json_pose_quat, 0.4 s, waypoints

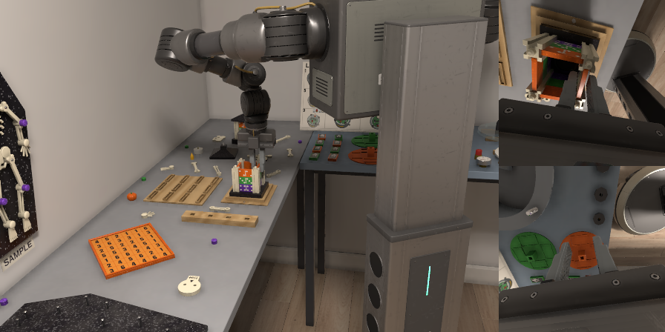R 464 -340 189, 0 0 -100, -95 30 0, 34. L 352 260 96, 0 0 -100, -50 -87 0, 16. Base. Camera -998 624 655, 90 -22 -37, -26 -96 -5
{"right": {"position": [0.464, -0.340, 0.189], "rotation": [0.002, -0.593, 0.805, 0.001], "gripper": 0.034}, "left": {"position": [0.352, 0.260, 0.096], "rotation": [0.000, 0.966, -0.258, 0.001], "gripper": 0.016}, "base": [0.000, 0.000, 0.000]}

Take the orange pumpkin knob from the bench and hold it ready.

{"right": {"position": [0.463, -0.340, 0.189]}, "left": {"position": [0.353, 0.261, 0.134], "gripper": 0.045}, "base": [0.000, 0.000, -0.001]}
